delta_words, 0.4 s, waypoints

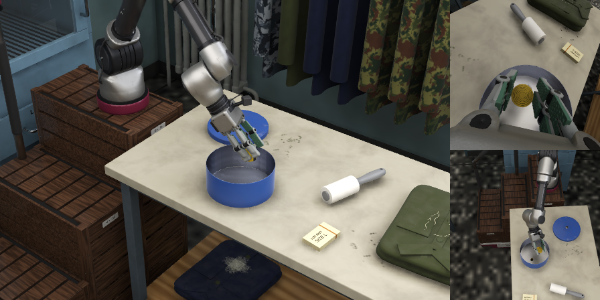R 76 1070 1588, 59 79 -16, -27 0 -96, 40. Camera 1194, 0 56 83, 100 0 0

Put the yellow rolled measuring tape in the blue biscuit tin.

R right 1 down 76 near 1 tipaway 0 close 40
